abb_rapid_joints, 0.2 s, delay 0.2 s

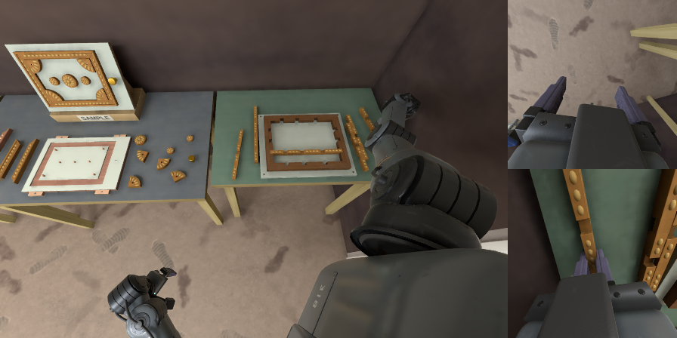R joints 2 48 97 27 27 -73 105, -2 -851 834, 0 0 -100, 72 70 0, 16. L joints 1 0 -12 95 2 -96 10, 431 168 827, 0 0 -100, 0 -100 0, 94. Torso joints 526. Base. Head -58 64. Camera 193 -52 1638, 24 -37 -90, -84 -54 0
T_ROB_R: MoveAbsJ [2.4,48.3,96.8,27.4,27.0,-73.3,105.1], vmax, fine, tool0;
T_ROB_R: g_MoveTo 16.4;
T_ROB_L: MoveAbsJ [0.9,0.0,-11.9,94.9,2.4,-95.8,9.6], vmax, fine, tool0;
T_ROB_L: g_MoveTo 94.0;
Set_torso [525.7];
Set_base [0.0,0.0,0.0];
Set_head [-57.6,63.9];

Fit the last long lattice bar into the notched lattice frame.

T_ROB_R: MoveAbsJ [2.3,42.1,88.6,46.2,36.7,-87.4,96.6], vmax, fine, tool0;
T_ROB_R: g_MoveTo 0.4;
Set_base [-0.1,0.1,0.0];
